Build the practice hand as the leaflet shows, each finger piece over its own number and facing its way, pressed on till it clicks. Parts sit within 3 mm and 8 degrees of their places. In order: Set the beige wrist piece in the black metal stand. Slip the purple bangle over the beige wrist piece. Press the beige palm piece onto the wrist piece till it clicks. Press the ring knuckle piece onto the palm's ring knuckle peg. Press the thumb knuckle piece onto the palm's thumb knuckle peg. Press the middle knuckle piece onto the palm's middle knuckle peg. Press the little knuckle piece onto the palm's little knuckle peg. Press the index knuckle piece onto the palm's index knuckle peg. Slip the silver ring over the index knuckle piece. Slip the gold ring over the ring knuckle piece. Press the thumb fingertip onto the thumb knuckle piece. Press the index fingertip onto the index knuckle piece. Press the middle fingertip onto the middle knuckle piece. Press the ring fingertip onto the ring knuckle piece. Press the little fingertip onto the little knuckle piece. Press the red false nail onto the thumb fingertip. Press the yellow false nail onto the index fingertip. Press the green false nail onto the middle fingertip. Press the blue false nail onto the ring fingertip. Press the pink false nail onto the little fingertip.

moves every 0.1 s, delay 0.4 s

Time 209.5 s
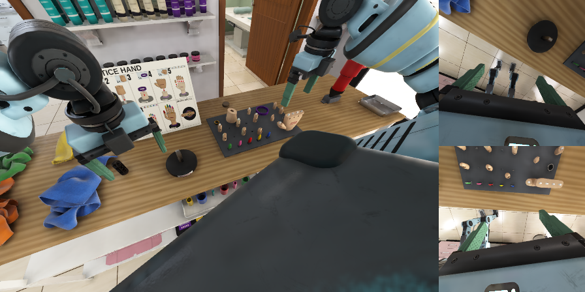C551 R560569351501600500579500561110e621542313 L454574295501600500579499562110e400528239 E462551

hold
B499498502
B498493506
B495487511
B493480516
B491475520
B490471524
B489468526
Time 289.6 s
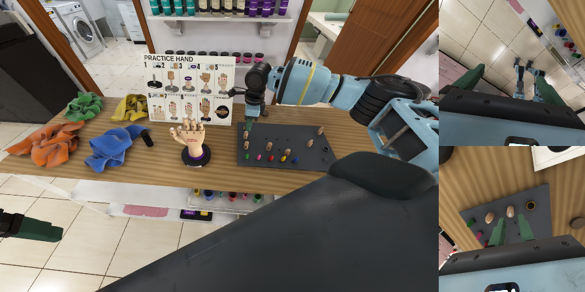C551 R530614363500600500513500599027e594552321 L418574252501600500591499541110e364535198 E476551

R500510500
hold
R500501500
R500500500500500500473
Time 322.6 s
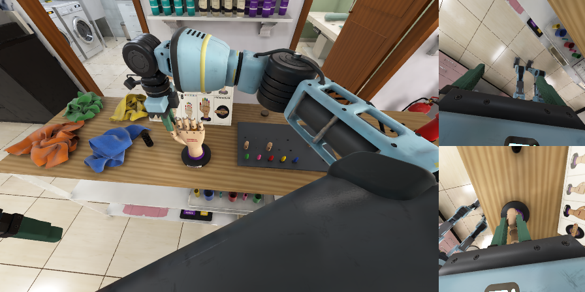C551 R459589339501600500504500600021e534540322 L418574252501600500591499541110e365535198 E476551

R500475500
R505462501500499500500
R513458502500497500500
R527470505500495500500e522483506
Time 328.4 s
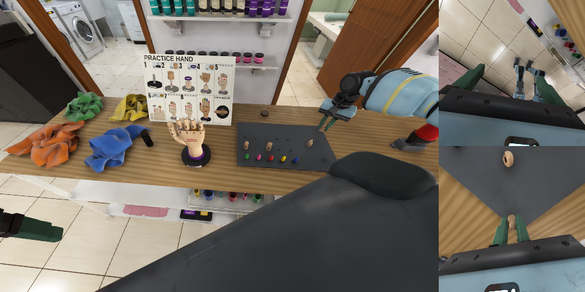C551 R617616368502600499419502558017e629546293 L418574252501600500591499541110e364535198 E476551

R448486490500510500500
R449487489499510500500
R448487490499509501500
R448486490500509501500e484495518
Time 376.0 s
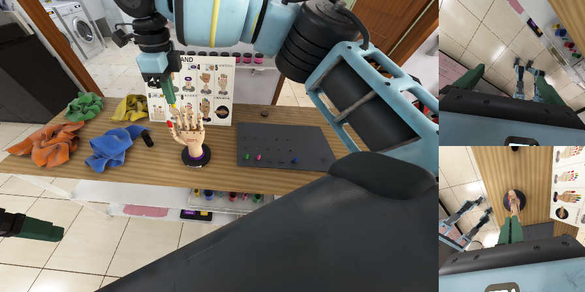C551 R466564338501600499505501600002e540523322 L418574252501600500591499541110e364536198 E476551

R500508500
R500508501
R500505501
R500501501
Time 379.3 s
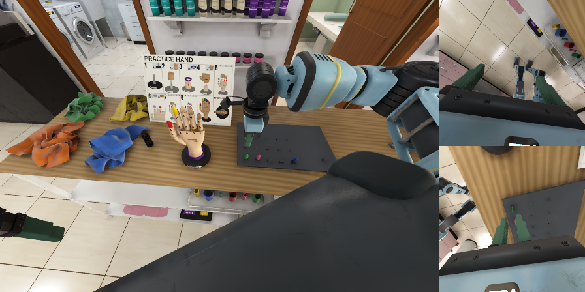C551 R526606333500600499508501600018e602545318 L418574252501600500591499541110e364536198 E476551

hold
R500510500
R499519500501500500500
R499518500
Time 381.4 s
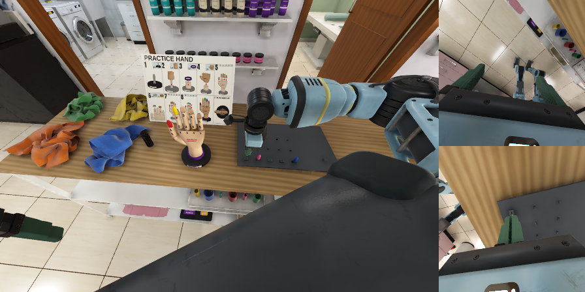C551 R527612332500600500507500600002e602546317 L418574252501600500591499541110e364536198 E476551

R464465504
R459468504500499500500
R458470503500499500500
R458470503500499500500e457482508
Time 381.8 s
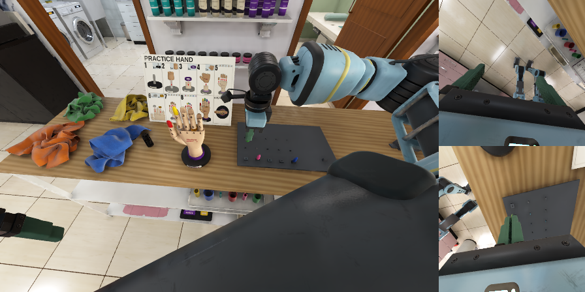C551 R522591333500600500508500600002e596537320 L418574252501600500591499541110e364536198 E476551

R458470504e456481505
R458470504e456482502
R458470503500499500500e456481498
R458470503
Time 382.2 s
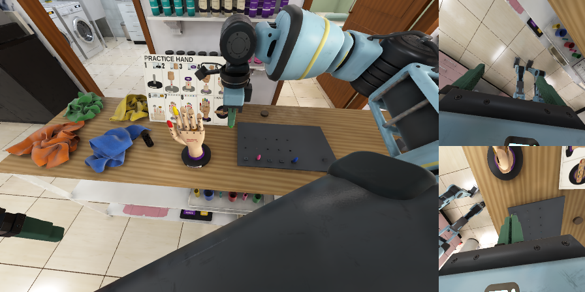C551 R504577334501600500507500600002e577530325 L418574252501600500591499541110e364536198 E476551

R460474504
R467486503501499501500
R477500502
R488504502
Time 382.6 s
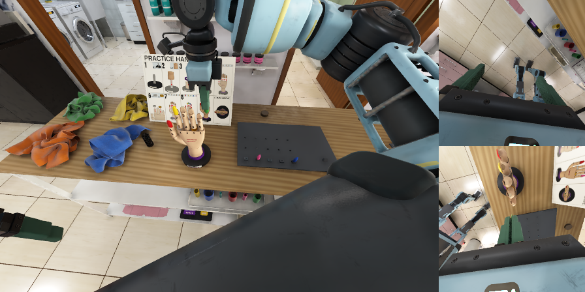C551 R485563336501600499505501600002e557522325 L418574252501600500591499541110e364536198 E476551

hold
hold
hold
hold
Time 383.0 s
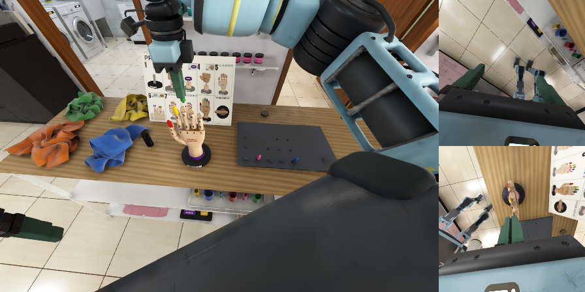C551 R472559337501600500505500600002e546520323 L418574252501600500591499541110e365536198 E476551

hold
R500507499
R501514499499500500500
R501515500
R500512501
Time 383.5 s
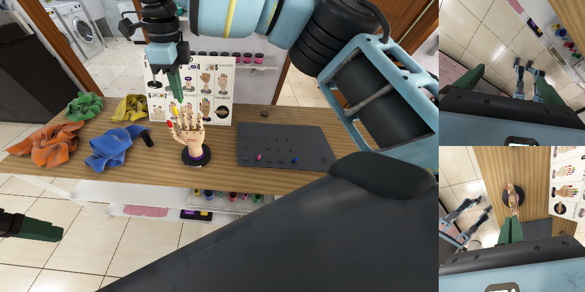C551 R472559337500600500505500600002e546520323 L418574252501600500591499541110e364536198 E476551

R500510500
R500509500
R500508500
R500508500
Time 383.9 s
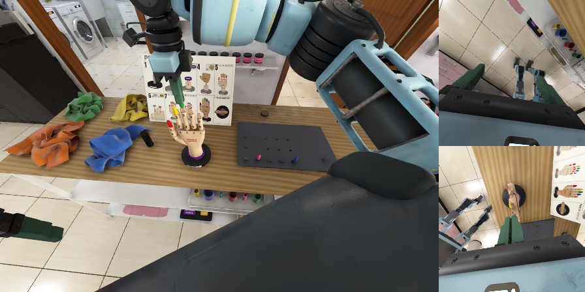C551 R472564337500600499505501600002e547524324 L418574252501600500591499541110e364536198 E476551

R500507500
hold
R500501501
R500499501
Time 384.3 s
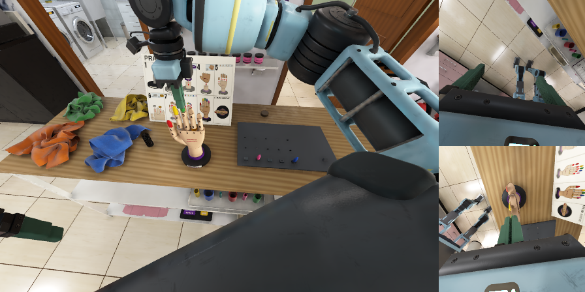C551 R472567337500600499505501600002e547525324 L418574252501600500591499541110e364536198 E476551

hold
R500499500
hold
hold
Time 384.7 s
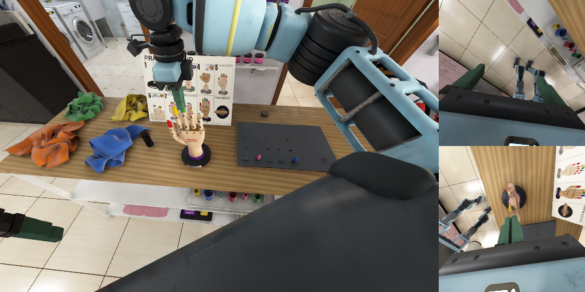C551 R472568337500600499505501600002e547526324 L418574252501600500591499541110e364536198 E476551

R500499500500500500512
hold
hold
hold
R500492500e500493499
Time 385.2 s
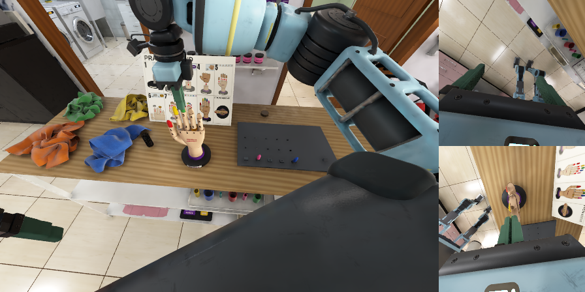C551 R472568337500600499505501600006e547525324 L418574252501600500591499541110e364536198 E476551

R501478500e498485496
R512476499
R529489497
R541504497
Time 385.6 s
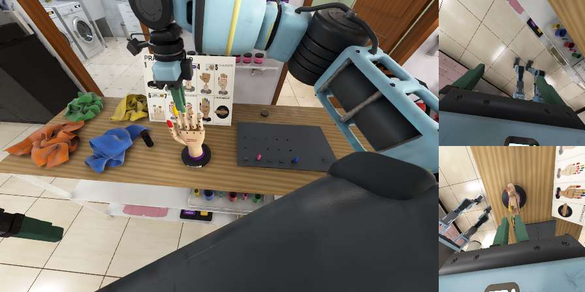C551 R472566337500600499505501600014e547524324 L418574252501600500591499541110e364536198 E476551

R545517497
R545524497
R544525496500501499500e547512499
R544525496500501499503
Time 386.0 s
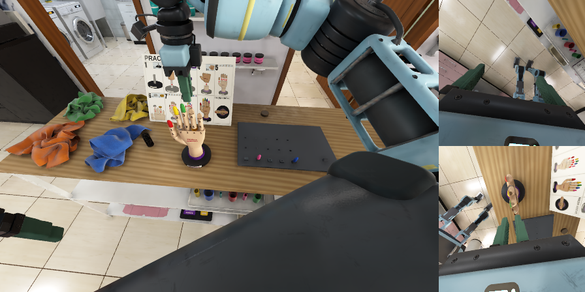C551 R481560337500600499505501600014e553521324 L418574252501600500591499541110e365536198 E476551

R544524496
R544525497
R544525497499501500500
R544525496
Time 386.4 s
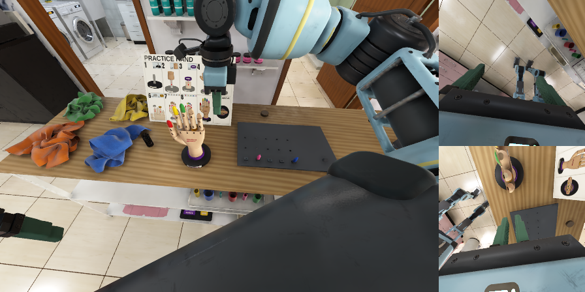C551 R503572335501600500505500600018e578528325 L418574252501600500591499541110e364536198 E476551

R544524496e541510481
R543524496
R543524496
R544525496500501500500
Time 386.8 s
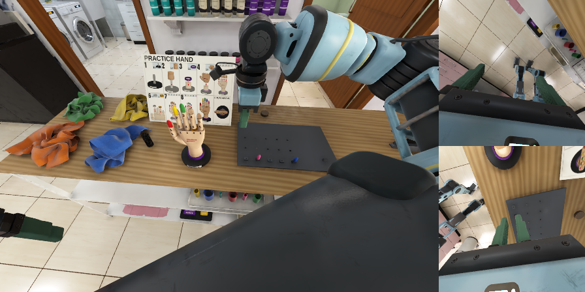C551 R523583333500600499506501600017e598536319 L418574252501600500591499541110e364536198 E476551

R544525496
R544525496
R544524497
R543524497501501500500
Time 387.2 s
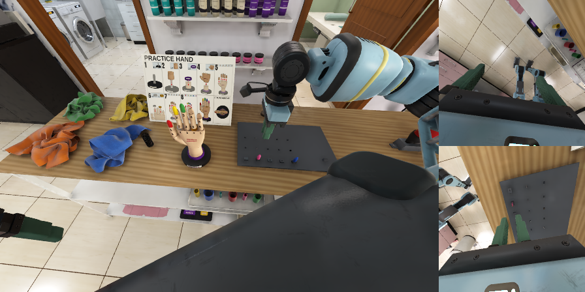C551 R542593331500600499507501600017e616541308 L418574252501600500591499541110e364536198 E476551

R543524497
R538524496
R528524497
R517519499
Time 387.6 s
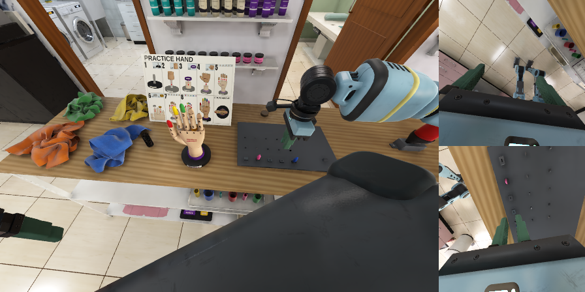C551 R560603330500600499507501600017e627544297 L418574252501600500591499541110e364536198 E476551

R507509500
hold
hold
R499510500
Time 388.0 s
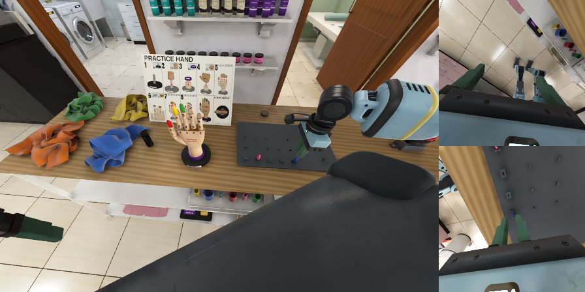C551 R575614328500600500508500600017e636545284 L418574252501600500591499541110e364536198 E476551

R499519500
R500518500
R500511500
R500505500
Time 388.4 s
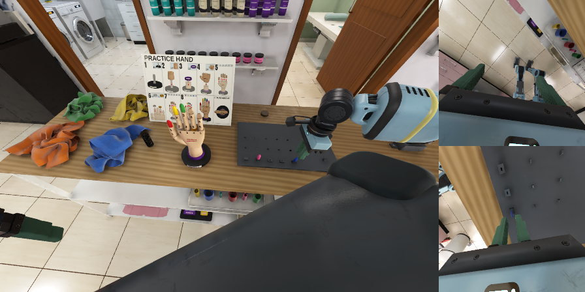C551 R575615328500600500508500600017e636545283 L418574252501600500591499541110e364536198 E476551

hold
hold
R500500500500500500482
hold
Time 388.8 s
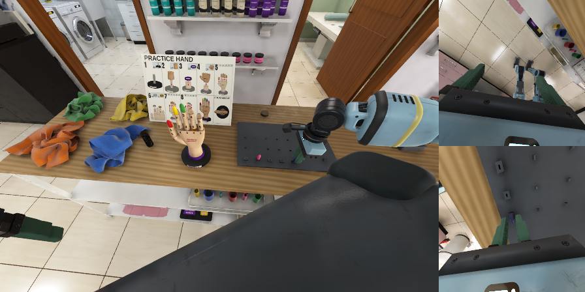C551 R575622328501600500508500600017e635546285 L418574252501600500591499541110e364536198 E476551

hold
hold
hold
hold
R499484501
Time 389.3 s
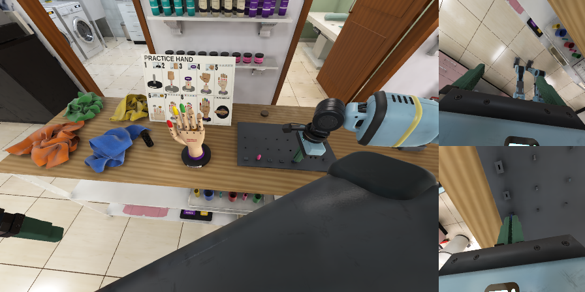C551 R575622328501600500508500600003e635546285 L418574252501600500591499541110e364536198 E476551

R495468501
R482463501
R469465502
R460469503e479496533
R456472504e475493535
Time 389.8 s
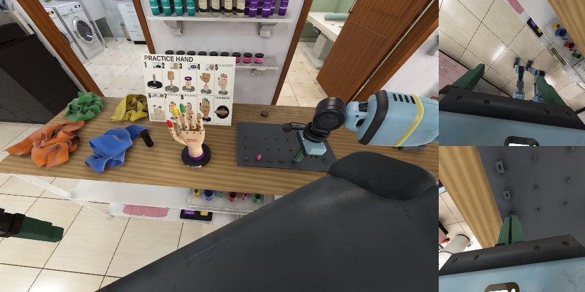C551 R575619328500600500508500600002e635545284 L418574252501600500591499541110e364536198 E476551

R454473505500499500500
R454475504
R454474504
R454474504500499500500
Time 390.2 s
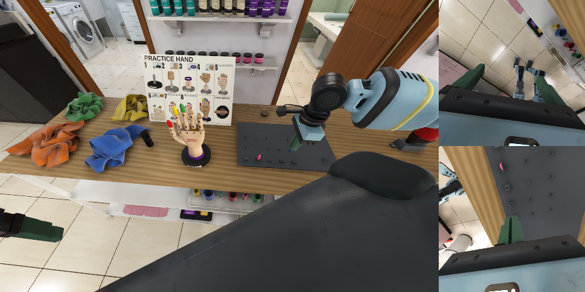C551 R560602330501600500508500600002e627543297 L418574252501600500591499541110e364536198 E476551

R454474504e460487528
R454474504e457484525
R455474504e457484521
R455474504e455485518
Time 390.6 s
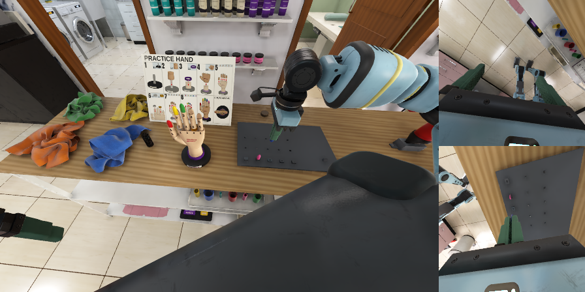C551 R540591332501600500507500600002e611539312 L418574252501600500591499541110e364536198 E476551

R454474504500499501500e454486515
R454475504e453485512
R454474504e454483508
R454474504500500500500e452485505
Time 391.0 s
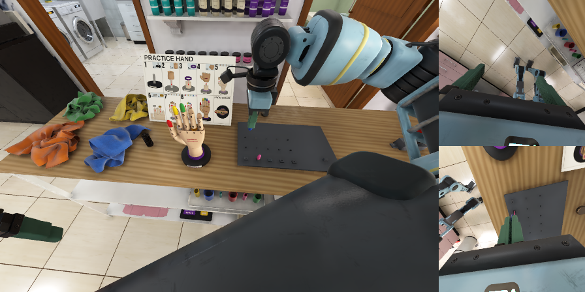C551 R519579333501600500506500600002e592532321 L418574252501600500591499541110e364536198 E476551

R454473504e451483501
R456476504500499500500e453485498
R462482503e460489496
R470490502e470491495
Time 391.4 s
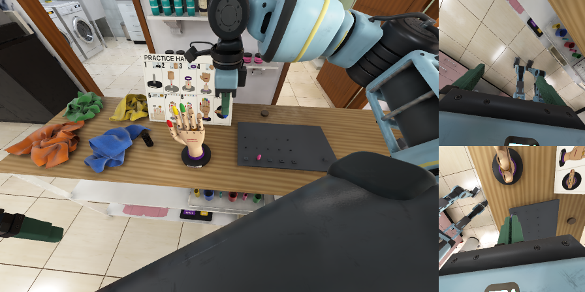C551 R499567335500600499506501600002e571525325 L418574252501600500591499541110e364535198 E476551

R484497502e484496497
R495498501e497499499
Re500503501
R501500500
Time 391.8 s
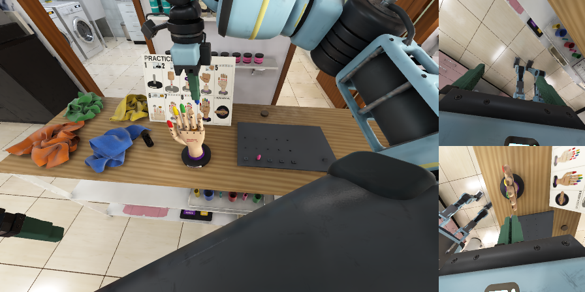C551 R481558337501600499505501600002e553520324 L418574252501600500591499541110e365536198 E476551

hold
hold
R500500500
R500506500
